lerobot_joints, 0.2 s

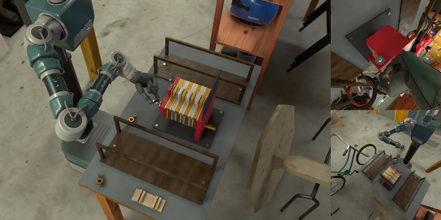R joints 66 41 -92 136 9 -90 -14, 476 -74 1002, 79 -51 -34, 31 81 -50, 15, tips 15 26 124, 15 67 125, 6 45 63, -10 43 56, -22 42 51. Torso joints 747. Base. Camera 834 -763 2048, -23 52 -82, 91 41 0
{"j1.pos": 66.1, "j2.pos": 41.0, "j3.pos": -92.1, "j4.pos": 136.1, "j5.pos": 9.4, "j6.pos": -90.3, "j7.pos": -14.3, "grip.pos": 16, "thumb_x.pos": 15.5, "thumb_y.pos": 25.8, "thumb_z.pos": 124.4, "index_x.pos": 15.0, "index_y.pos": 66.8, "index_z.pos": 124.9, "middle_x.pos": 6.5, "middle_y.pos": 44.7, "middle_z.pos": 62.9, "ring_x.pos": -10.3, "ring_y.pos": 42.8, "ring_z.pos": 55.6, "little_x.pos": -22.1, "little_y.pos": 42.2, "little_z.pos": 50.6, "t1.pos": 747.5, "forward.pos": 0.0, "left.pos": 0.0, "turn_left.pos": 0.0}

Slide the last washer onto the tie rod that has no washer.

{"j1.pos": 66.4, "j2.pos": 34.1, "j3.pos": -98.4, "j4.pos": 134.5, "j5.pos": 4.9, "j6.pos": -92.6, "j7.pos": -22.1, "grip.pos": 0, "thumb_x.pos": 16.6, "thumb_y.pos": 39.6, "thumb_z.pos": 121.1, "index_x.pos": 17.4, "index_y.pos": 54.3, "index_z.pos": 122.1, "middle_x.pos": 6.5, "middle_y.pos": 44.8, "middle_z.pos": 62.8, "ring_x.pos": -10.4, "ring_y.pos": 43.2, "ring_z.pos": 55.2, "little_x.pos": -21.7, "little_y.pos": 42.2, "little_z.pos": 50.5, "t1.pos": 747.5, "forward.pos": 0.1, "left.pos": 0.2, "turn_left.pos": 0.0}
